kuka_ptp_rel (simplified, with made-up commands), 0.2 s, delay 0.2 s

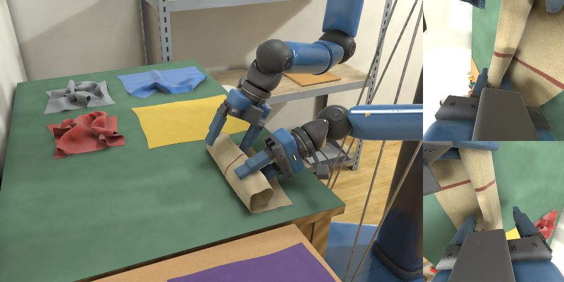R joints -28 -1 107 -13 -81 -62, 496 -54 844, 48 -1 -88, 88 -2 48, 84. L joints -32 -13 98 -54 -35 -28, 509 69 832, 91 -2 -41, -41 1 -91, 28. Torso joints 687. Base. Camera 808 668 1312, -30 -81 -50, -93 36 -2

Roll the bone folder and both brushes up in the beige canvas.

R: PTP_REL {A1 1.77, A2 3.89, A3 -4.37, A4 3.48, A5 -5.31, A6 -1.54}
L: GRIP(21.7)
